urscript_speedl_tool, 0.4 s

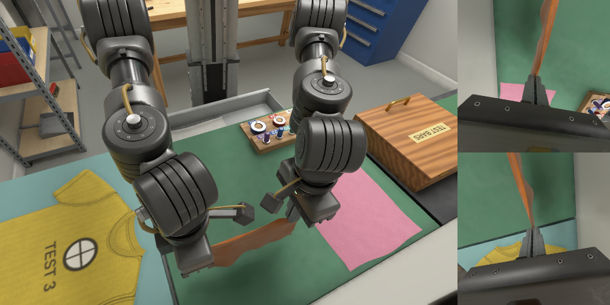R -53 447 142, 0 100 0, 36 0 -93, 2. L 140 446 217, 0 100 0, -36 0 93, 2. Base. Camera 1406, 2 76 65, 100 -2 0

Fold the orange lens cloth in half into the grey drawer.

speedl(in_tool([0.000, -0.005, 0.000, 0.00, 0.00, 0.00]), a=5) # right
rq_move(248) # right
speedl(in_tool([-0.001, 0.004, 0.000, 0.00, 0.00, 0.00]), a=5) # left
rq_move(248) # left
set_base([0.000, 0.000, 0.000])
